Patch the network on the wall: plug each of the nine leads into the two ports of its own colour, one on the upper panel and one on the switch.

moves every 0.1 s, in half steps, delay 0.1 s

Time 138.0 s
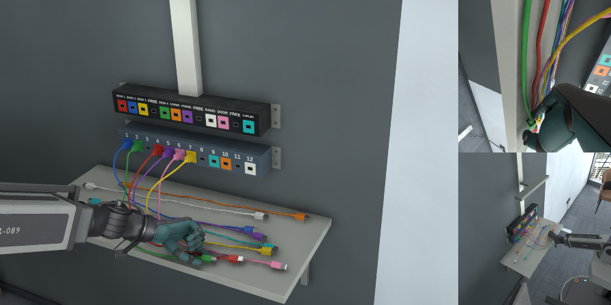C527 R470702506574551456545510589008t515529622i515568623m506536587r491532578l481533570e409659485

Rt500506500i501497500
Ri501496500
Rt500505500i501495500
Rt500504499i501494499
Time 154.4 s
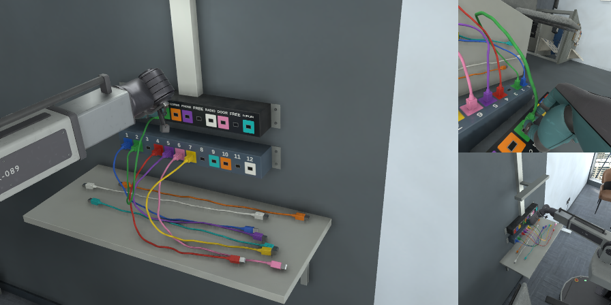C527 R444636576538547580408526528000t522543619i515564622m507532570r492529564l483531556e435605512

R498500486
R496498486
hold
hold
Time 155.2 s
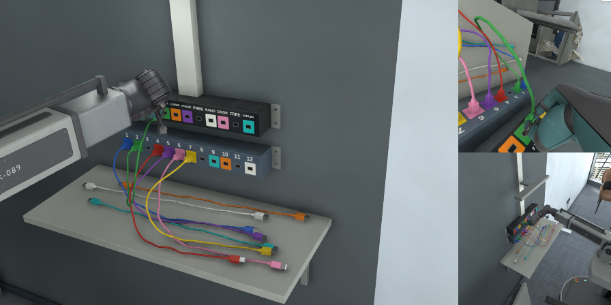C527 R443636573539547579408529528000t521542619i515564622m507532570r492529564l483531556e433604509

R492504502485500469500t497520489i505472490
R494504504485502467500
R494504504483502465500t499520490i505473491
R496502504483500465500
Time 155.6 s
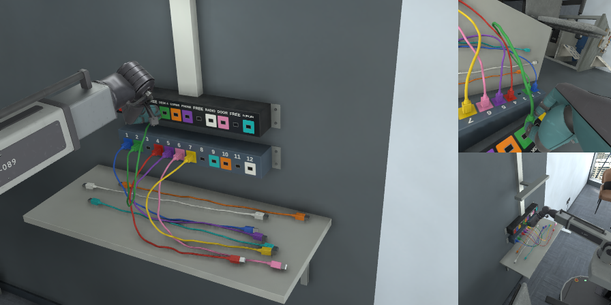C527 R441637573550545574418551524000t518541619i515564622m507532570r492529564l483531556e425601511

R496502504483500465500
R498502502485500467500
R498502500485500465500
R498502500483500465500
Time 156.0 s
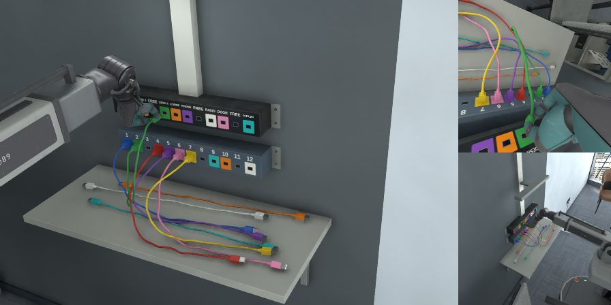C527 R441637574560540569433572517000t518541620i515564622m507532570r492529564l483531556e416599515

R498502502483502465500
R500502502483502465500
R500504502483500465500t501520489i505474491
R500504502485500467500
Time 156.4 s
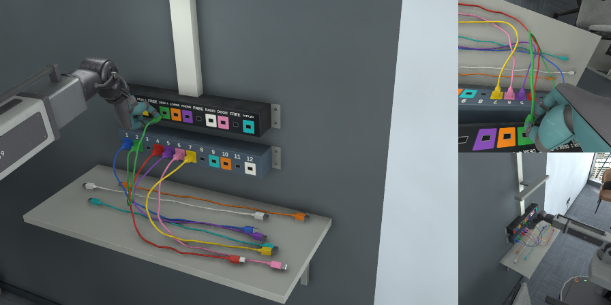C527 R440637574570531564454588508000t518541620i515564622m507532570r492529564l483531556e407599519

R500502500485500465500
R498502500483500465500
R498502502483500465500
R500504502485502465500
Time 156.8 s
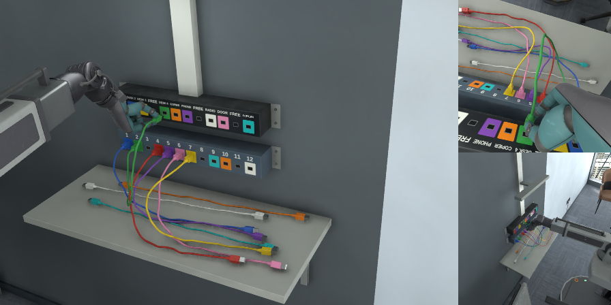C527 R440637574576520562477597496000t519542619i515564623m507532570r492529564l483531556e398602523

R498504500485502465500
R498504500485500467500
R498504502485500467500
R498504504487500472500
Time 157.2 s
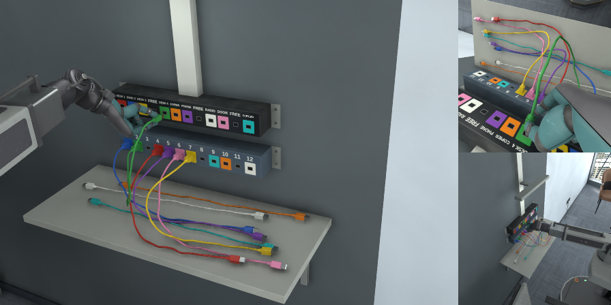C527 R440638574580508560501599486000t519542619i515565623m507532570r492529564l483531556e391607527

R500502506491502480500
R502502504494500490500
R502500502498500496500
Rt501519490
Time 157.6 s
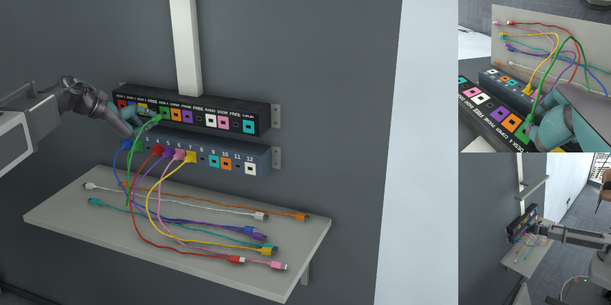C527 R439638575580501559513597480000t519542619i515565623m507532570r492529564l483531556e387612530

hold
hold
hold
hold
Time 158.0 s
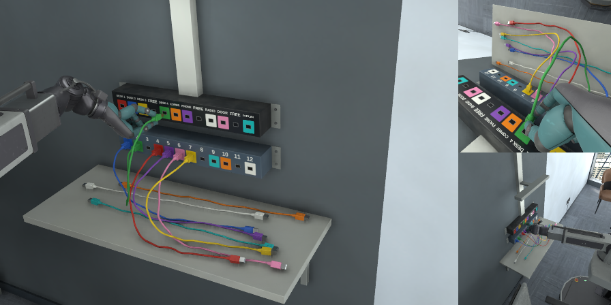C527 R439638575581501559514597480000t520542619i515564622m507532570r492529564l483531556e386612530

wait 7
R506500504502502506500
R508500506504502512500
R508500506504502514500
R506500504502502512500
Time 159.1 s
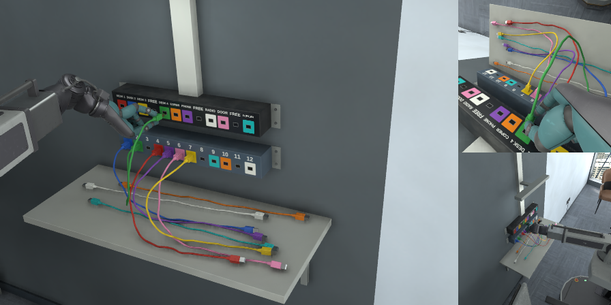C527 R440638575581503558510598481000t520542619i515564622m507532570r492529564l483531556e388611530

hold
Rt501519491
hold
hold
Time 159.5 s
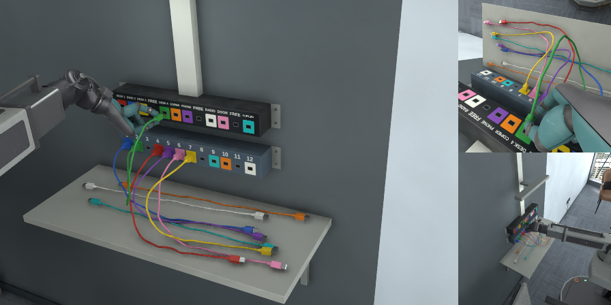C527 R440638576581507558504598482000t520542619i515564622m507532570r492529564l483531556e389609531

hold
hold
hold
hold
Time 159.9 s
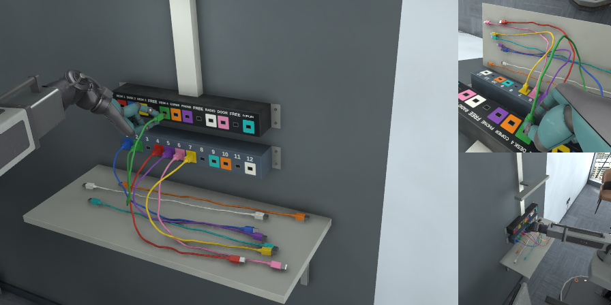C527 R440638576581507558504598482000t521542619i515564622m507532570r492529564l483531556e389609531

R504500502
R508500508
R510500514
R510500514
R508500510
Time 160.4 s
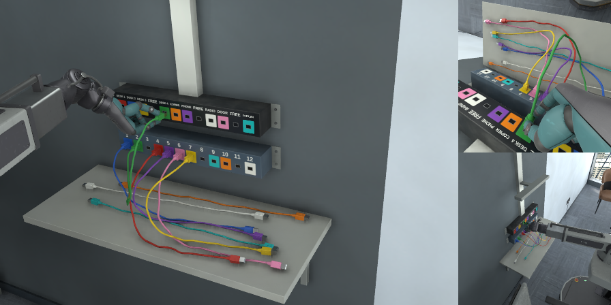C527 R441638577581507558504598482000t521542619i515564622m507532570r492529564l483531556e390609533

R510502508502500500500
R510502508
hold
hold
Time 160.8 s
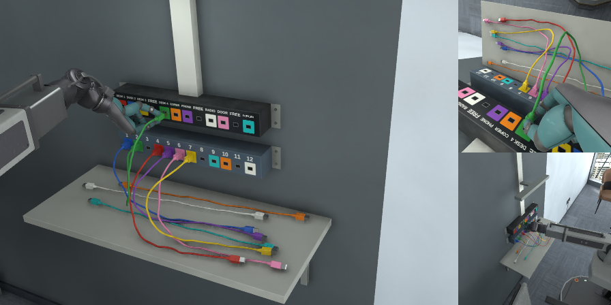C527 R441638578581507558504598482000t522543619i515565623m507532570r492529564l483531556e390609533

hold
R504500496
R500500488500500502500t497517491
R496500486
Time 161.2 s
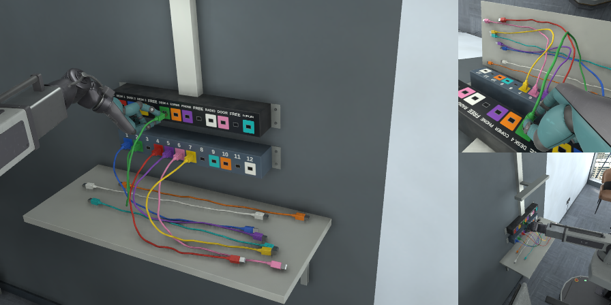C527 R441638577581507558504598482000t523543619i515564622m507532570r492529564l483531556e390609533

R494500486
hold
R500500496
hold
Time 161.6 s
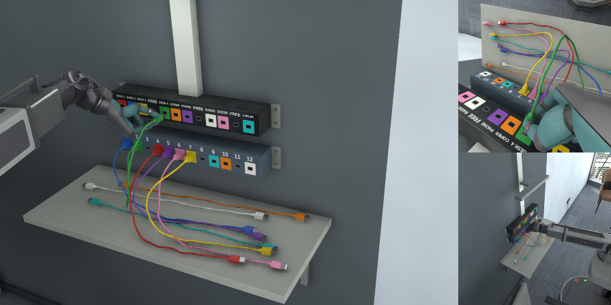C527 R440638575581508557503598482000t523543619i515564622m507532570r492529564l483531556e389609530

Rt496518491
hold
hold
hold
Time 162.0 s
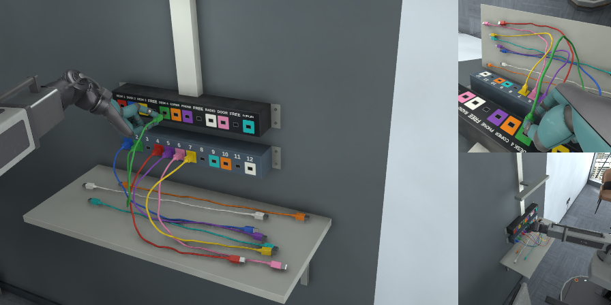C527 R440638575581508557503598482000t522543619i515564622m507532570r492529564l483531556e389609530

hold
hold
hold
hold
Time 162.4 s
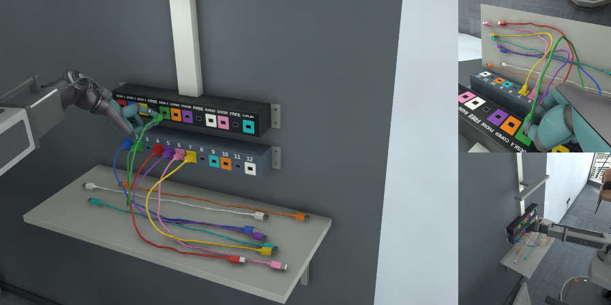C527 R440638575581508557503598482000t521542619i515564622m507532570r492529564l483531556e389609530

hold
hold
hold
hold
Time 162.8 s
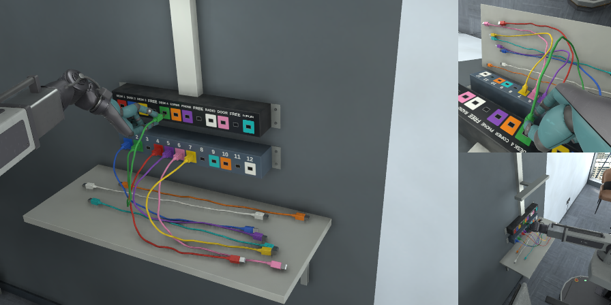C527 R440638575581508557503598482000t521542619i515564622m507532570r492529564l483531556e389609530

hold
hold
hold
hold
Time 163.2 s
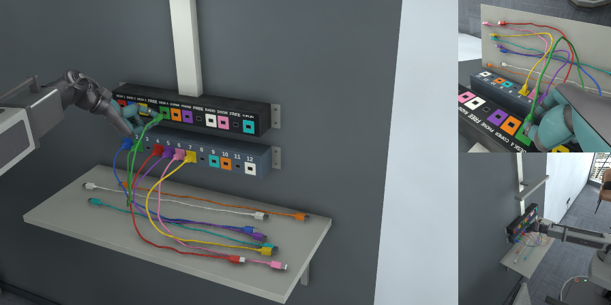C527 R440638575581508557503598482000t520542620i516564622m507532570r492529564l483531556e389609530

hold
hold
R502500502496500494500
R502498504494500490500
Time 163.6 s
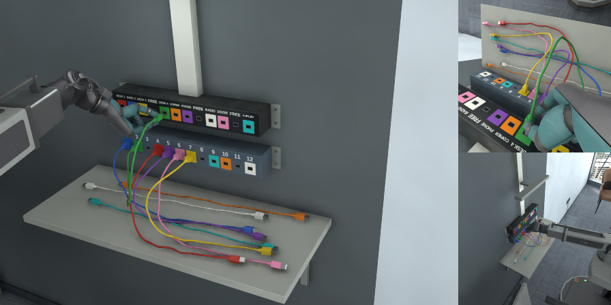C527 R440638575581508557503598482000t520542620i516564622m507532570r492529564l483531556e389609530

R502498506494502490500
R502498504494502492500
R502500502
hold
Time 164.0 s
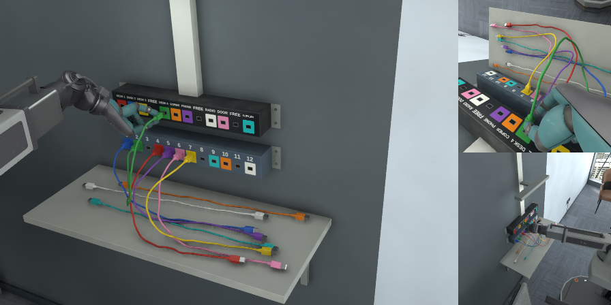C527 R440638576582504557510597478000t520542620i516564622m507532570r492529564l483531556e387610532

hold
Rt500520489
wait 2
R504502500
R506504500
R506504502
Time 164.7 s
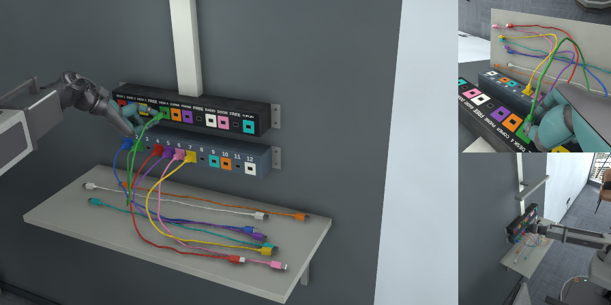C527 R440638576582504556510597478000t520542620i516564622m507532570r492529564l483531556e387610533

R506502506
R508500508
R508500510
R508500510
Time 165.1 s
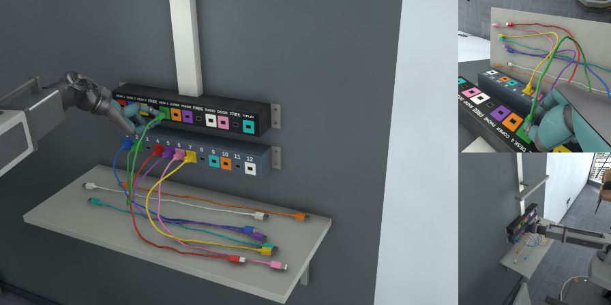C527 R441638577582504556510597478000t520542620i516564622m507532570r492529564l483531556e388611534

R506500508
R506502506
R506502506
hold
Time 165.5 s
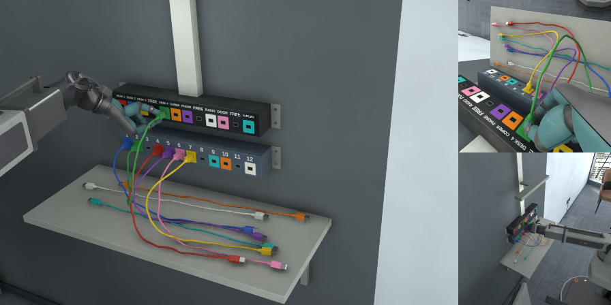C527 R441638578583504556510597478000t520542619i516564622m507532570r492529564l483531556e389611535

hold
R508500508516498497500t500524486i505471489
R512502512528496493500t501528483i506466486
R514500514
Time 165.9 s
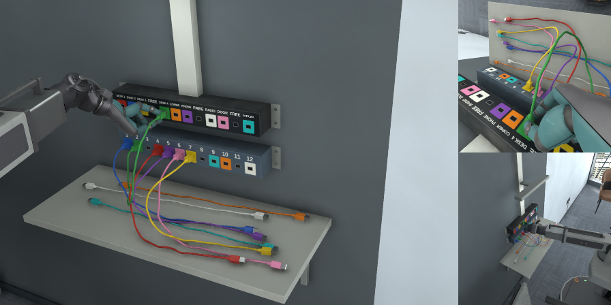C527 R442638578582499557512598485000t520542619i516564622m507532570r492529564l483531556e389612534

R513498518504498496500i506464485
R515498523498500498500
R515498523496500498500
R515498519t499526485
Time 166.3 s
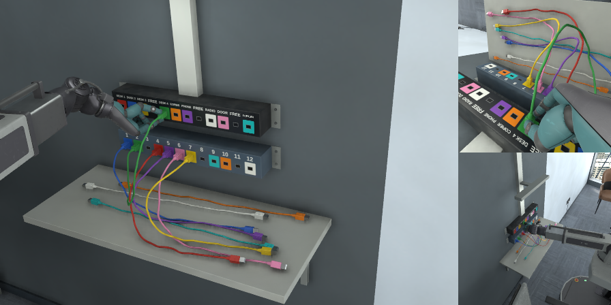C527 R442638580582496557513598488000t521543619i516565623m507532570r492529564l483531556e389614534

hold
hold
R510500508506498498500
R506502500512496500500t499520489i505472490r500500499
R504502500512496502500t499507497i501490498
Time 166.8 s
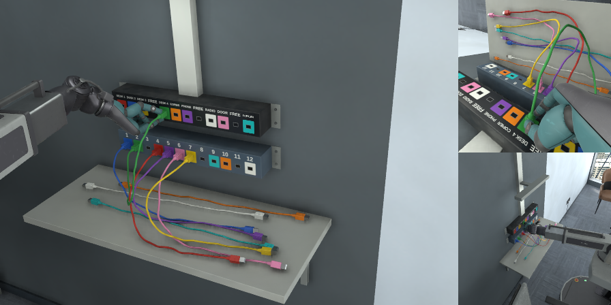C527 R442638580582496557514598488000t521543619i516565623m507532570r492529564l483531556e389614535

R504500500510498502500t501501499i500501500r499500500l500500499
R504500500t501501499r499500500l500500499
R500502498t501501499i500501500r500500499l500500501
R486502488t501500499i500501500r501500500l500500501
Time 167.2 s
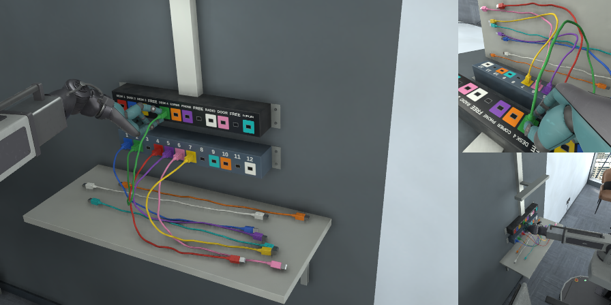C527 R442638580581493558512599494000t520541619i515566623m507532570r492528564l483531555e389614532

R473496477502500502500t501500499i500502500
R467466477502502510500
R477432483503506520500t498494501i500503500m500500503r499500503l500500504
R506418486509514526500t496490502m500499507r499501506
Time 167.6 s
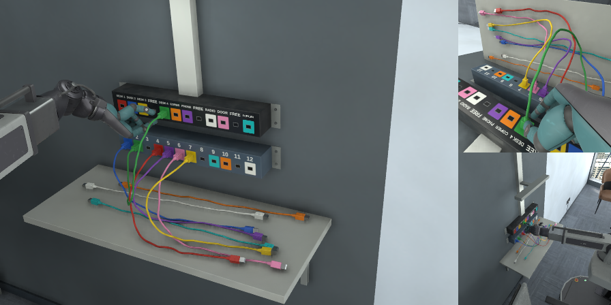C527 R437636576582495557510599495000t521540618i515568623m507532570r493529565l483531556e385612528

R537424481515518529500t496490503i500501500m500502508l500500506
R553448474519522527500t496493502i500499500m500501506l500500509
R555478466521524523500t497496501i499498500m499504507r500502505l500500505
R555502460523526519500i500498500m499503508r500502505
